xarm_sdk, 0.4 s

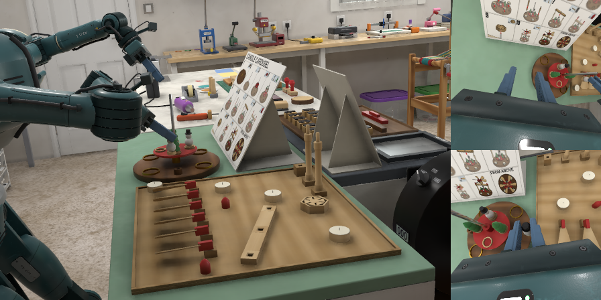R 439 36 130, 72 16 -68, 21 -98 -1, 18. L 430 379 225, 54 -24 -81, -13 -97 20, 38. Base. Camera 429 -1167 450, 12 95 -29, 99 -14 -8
right.set_servo_cartesian([439.3, 36.4, 130.1, -179.4, -47.3, 11.8])
right.set_gripper_position(136)
left.set_servo_cartesian([430.2, 379.0, 225.1, 166.3, -33.6, -0.1])
left.set_gripper_position(295)
base.move(0.0, 0.0, 0.0)

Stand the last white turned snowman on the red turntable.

right.set_servo_cartesian([416.1, 133.5, 134.5, -178.9, -47.3, 13.7])
right.set_gripper_position(58)
left.set_servo_cartesian([429.8, 379.1, 225.3, 166.2, -33.6, -0.1])
